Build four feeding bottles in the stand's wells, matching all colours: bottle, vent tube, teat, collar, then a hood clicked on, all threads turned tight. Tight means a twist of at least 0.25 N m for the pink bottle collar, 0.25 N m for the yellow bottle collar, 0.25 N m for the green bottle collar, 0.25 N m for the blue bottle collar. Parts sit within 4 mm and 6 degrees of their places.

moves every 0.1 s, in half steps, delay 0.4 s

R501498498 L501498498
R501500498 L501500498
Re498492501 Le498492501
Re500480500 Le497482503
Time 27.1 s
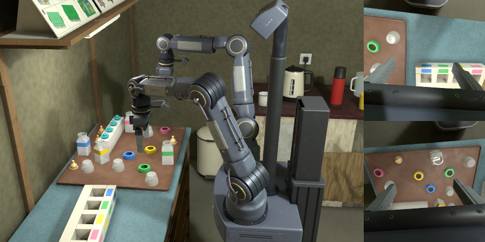C524 R481664687500600500490500401110e557605666 L462680593500600500490500401110e519607541

Re498472501 L502500499e495474503
Re498468501 Le493472504
Re496466501 Le491468504
Re496462501 Le491466504
Re496464501 Le491468504
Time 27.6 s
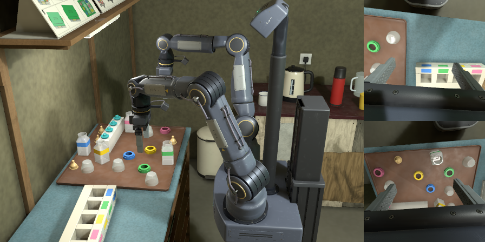C524 R481664687500600500490500401110e557604666 L462680593500600500490500401110e518606541

Re494466502 L503498497e491470504
Re494472502 Le493474504
R504496499e496478501 L501498498e495480503
Re498488501 L501498498e497490503
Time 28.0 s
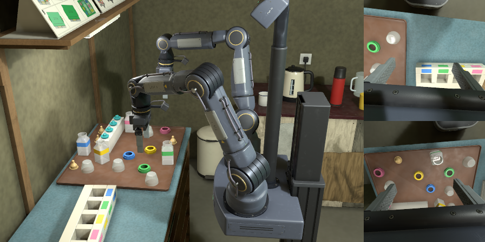C524 R481664687500600500490500401110e556596666 L462680593500600500490500401110e517599542

hold
R501498498
hold
hold
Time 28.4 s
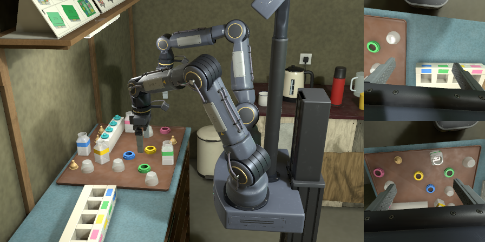C524 R481664687500600500490500401110e555590667 L462680593500600500490500401110e515593543

hold
B500499503
B499498509
B498496516
B497494524
B496493532
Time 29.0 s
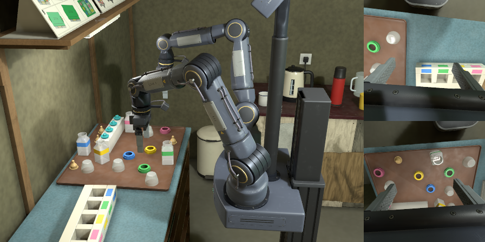C524 R481664687500600500490500401110e555589667 L462680593500600500490500401110e515593543

B496491540
B495489547
B494487554
B493486559
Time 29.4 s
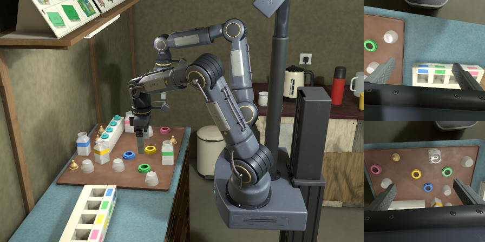C524 R477664684500600500494500400110e553589667 L463680590500600500494500400110e518593542

B493484566
B493484569
B493483575
B492482578
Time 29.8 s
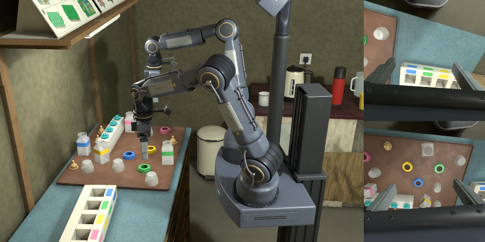C524 R467664674500600500508500400110e544589668 L466680579500600500508500400110e527593539

B492481580
B491480583
B492480582
B491479585
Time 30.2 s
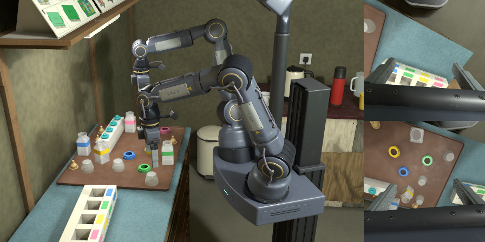C524 R456664660500600500526500403110e531589667 L472680566500600500526500403110e541593537

B492480585
B492481582
B492481579
B492481578
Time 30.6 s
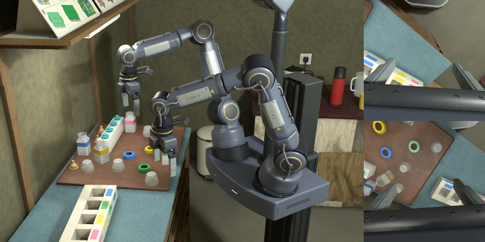C524 R446664638500600500548500412110e516589663 L483680550500600500548500412110e558593539

B492482574
B492483571
B493485565
B494486560
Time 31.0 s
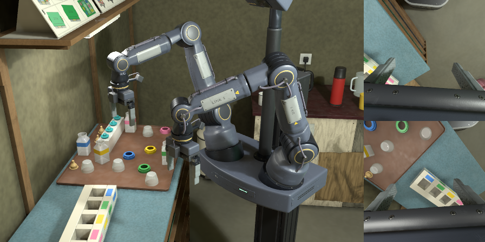C524 R441664609500600500571500429110e503589654 L501680536500600500571500429110e574593545

B495488553
B495489547
B495490541
B496492533
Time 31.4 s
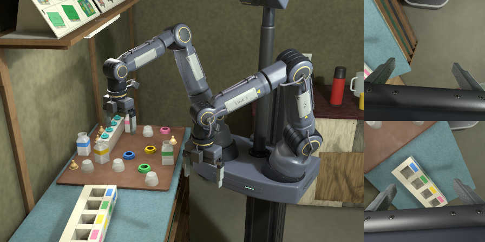C524 R442664591500600500583500444110e494589645 L515680530500600500583500444110e586593553

B497494525
B498496517
B499498509
hold
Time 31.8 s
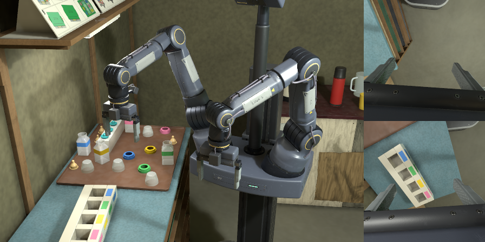C524 R445664575500600500590500457110e488589638 L527680526500600500590500457110e593593560

hold
E498500
E485501
E459502
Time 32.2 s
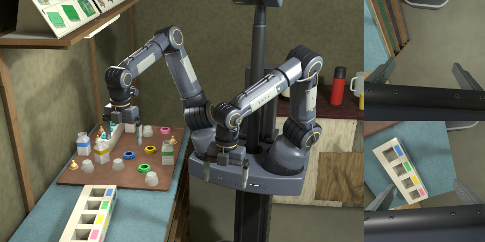C524 R448664569500600500593500464110e487589635 L533680525500600500593500464110e596593563

E425503
E394505
E369506
E355507
E352506
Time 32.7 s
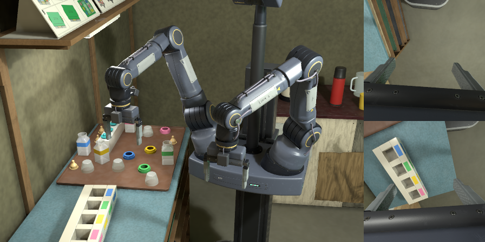C524 R448664569500600500593500464110e487589635 L533680525500600500593500464110e596593563

E361506
E382505
E412504
E447502
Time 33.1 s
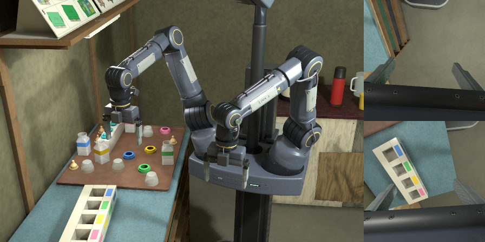C524 R448664569500600500593500464110e487589635 L533680525500600500593500464110e596593563

hold
hold
hold
hold
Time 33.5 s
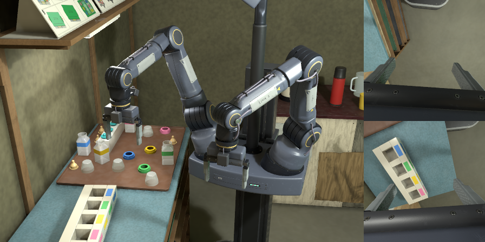C524 R448664569500600500593500464110e487589635 L533680525500600500593500464110e596593563

hold
hold
R489502520
R472508543500502500464
R456514569498508500500
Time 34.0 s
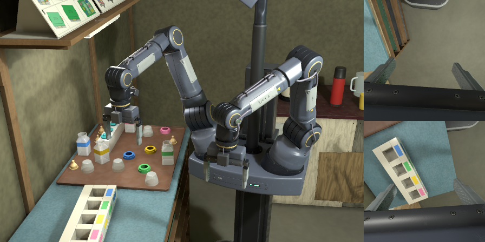C524 R448664569500600500593500464110e487589635 L533680525500600500593500464110e595593563

R446518585498512500500
R445520593498518502500
R446522595498522502500
R450520599498522502500
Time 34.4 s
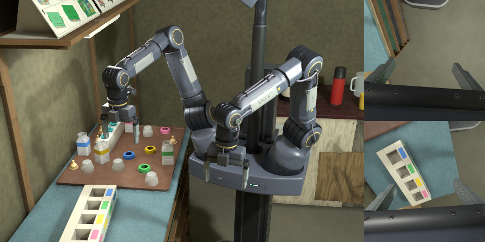C524 R445665573500600500593500463110e487589637 L533680525500600500593500464110e595593563

R453520602498522502500
R457520602498524502500
R461522605498524502500
R467522604498522502500
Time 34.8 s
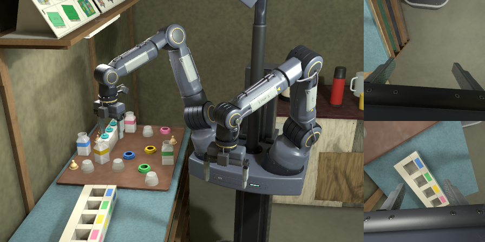C524 R431670594500600498587499450074e489589643 L533680525500600500593500464110e596593563

R469522606498522502500
R474522607498524502500
R476522611499524504500
R482520608501522504500
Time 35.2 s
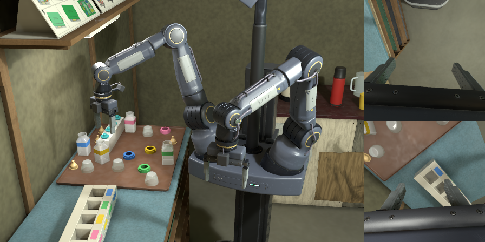C524 R422675616498600497577499436074e491589646 L533680525500600500593500464110e595593563

R487520611500524502500
R491522613498524502500
R495522612499522504500
R501520611501522504500
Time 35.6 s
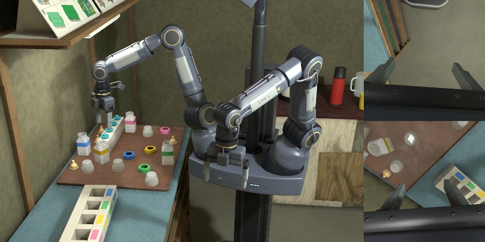C524 R416680639496600496565500424074e490589645 L533680525500600500593500464110e595593563

R505520611500524502500
R509520610498524502500
R511522614499522504500
R515520613501522504500
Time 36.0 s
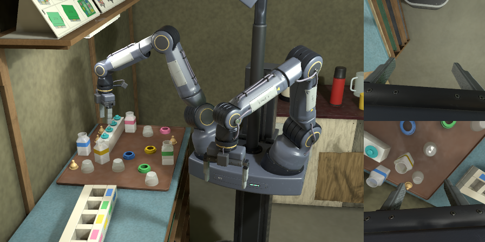C524 R413685663493600496551500414074e484591641 L532680525500600500593500464110e595593563

R517520613501524504500
R518520608500524502500
R518520608500522502500
R518520608501522504500
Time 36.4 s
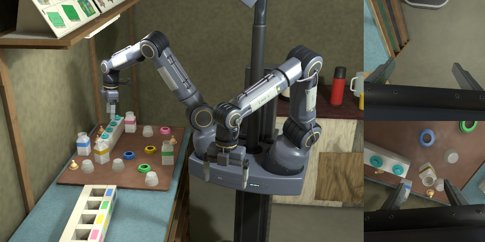C524 R415690687491599496535500406074e473597640 L533680525500600500593500464110e595593563

R519520612501524504500
R519520610501524504500
R519522610501522504500
R521522610501522504500
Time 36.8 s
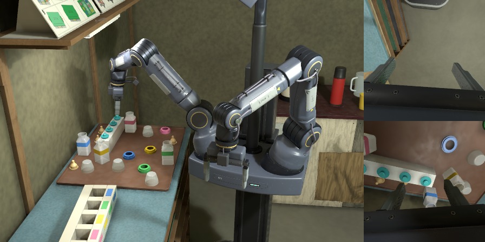C524 R418694708489599498520500402074e462606647 L533680525500600500593500464110e595593563

R521522610501522504500e490570580
R518528608501518504500
R517536597500514502500
R512540569
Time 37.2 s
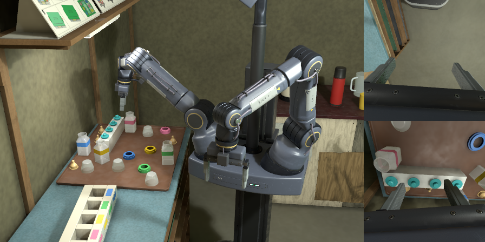C524 R422700735486599500501500400074e455618662 L533680525500600500593500464110e596593563

R508538537
R502524516
hold
hold
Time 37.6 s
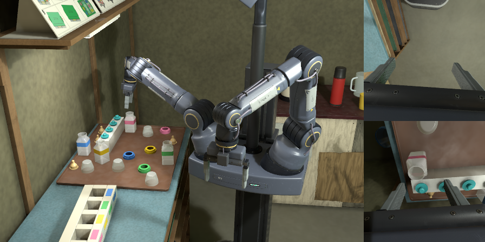C524 R425705755485599501489500401074e455634680 L533680526500600500593500464110e596593563

hold
hold
hold
R502496498
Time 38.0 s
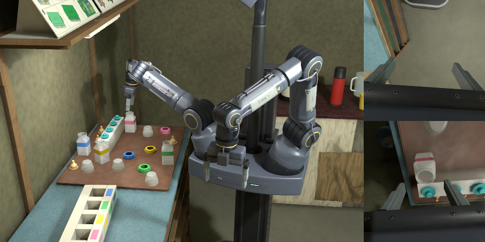C524 R426711760485599502489500401074e456639685 L533680526500600500593500464110e596593563

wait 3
R500524500
R500552498500502500500
R500580498
R500592498
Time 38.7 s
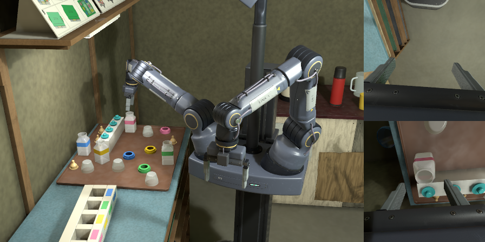C524 R426711760485599502489500401074e456639685 L533680526500600500593500464110e596593563

R500576500
R502552500
R502524500
hold
